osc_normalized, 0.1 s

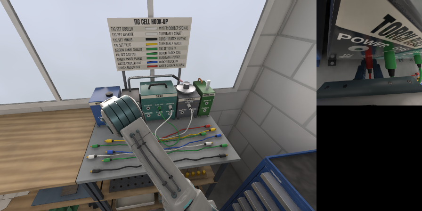R 685 162 55, 48 -56 -67, -4 -78 62, 17. Base. Head -11 37. Camera 9 134 654, 79 -15 -60, -18 -98 0

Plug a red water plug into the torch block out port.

[-0.005, 0.002, 0.000, 0.000, 0.000, 0.000, 0.99, 0.000, 0.000, 0.000, 0.000, 0.000]
